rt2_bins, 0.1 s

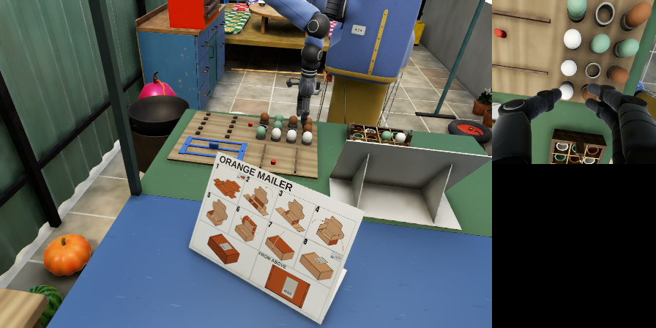R 715 -140 950, 0 1 -100, -94 -33 0, 43, tips 0 -33 176, 15 32 178, -15 32 178. Base. Camera 1977 146 1604, -75 -32 -59, -42 91 3

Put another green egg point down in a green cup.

0 135 110 127 128 128 128 182 128 128 128 128 128 128 128 128 128 128 128 128
